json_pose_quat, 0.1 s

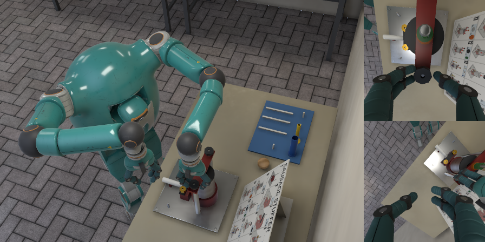R 490 -153 351, -1 0 -100, 26 96 0, 27, tips 0 -22 145, 12 22 147, -12 21 147. L 543 -4 222, 1 1 -100, 86 51 1, 35, tips 0 27 146, 12 -25 147, -12 -26 146. Base. Camera 1176 -390 1463, -55 32 -77, 60 79 -10
{"right": {"position": [0.490, -0.153, 0.351], "rotation": [0.007, -0.134, -0.991, 0.001], "gripper": 0.027, "thumb": [0.000, -0.022, 0.145], "index": [0.012, 0.022, 0.147], "middle": [-0.012, 0.021, 0.147]}, "left": {"position": [0.543, -0.004, 0.222], "rotation": [0.003, 0.493, 0.870, 0.005], "gripper": 0.035, "thumb": [0.000, 0.027, 0.146], "index": [0.012, -0.025, 0.147], "middle": [-0.012, -0.026, 0.146]}, "base": [0.000, 0.000, 0.000]}

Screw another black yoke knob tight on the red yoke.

{"right": {"thumb": [0.000, -0.023, 0.145], "index": [0.012, 0.021, 0.147], "middle": [-0.012, 0.022, 0.147]}, "left": {"position": [0.542, -0.003, 0.223], "rotation": [0.003, 0.256, 0.967, 0.001], "middle": [-0.012, -0.025, 0.146]}}
